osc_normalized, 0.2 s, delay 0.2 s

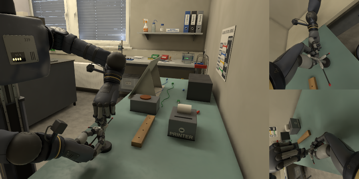R 531 -44 929, -15 99 0, 70 11 -71, 4, tips 14 36 124, 24 54 125, 6 56 124, -10 43 56, -22 42 51. L 527 -8 962, 0 3 -100, -17 98 3, 2, tips 14 -38 125, 25 -57 126, 7 -53 125, -10 -41 59, -21 -40 54. Camera 853 -439 1244, -41 86 -29, 90 44 2

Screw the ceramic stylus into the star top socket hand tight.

[0.000, 0.000, 0.000, 0.000, 0.000, 0.000, 1.00, 0.000, 0.000, 0.000, 0.000, 0.000, 0.000, 0.000, 0.000, 0.000, 0.000, 0.000, 0.000, 0.000, 0.000, 0.000, 0.000, 0.003, 0.005, 0.001, -0.001, -0.168, 1.00, -0.011, 0.072, 0.028, 0.012, -0.054, 0.020, 0.002, -0.019, 0.011, 0.000, 0.001, 0.011, 0.000, 0.000, 0.000]
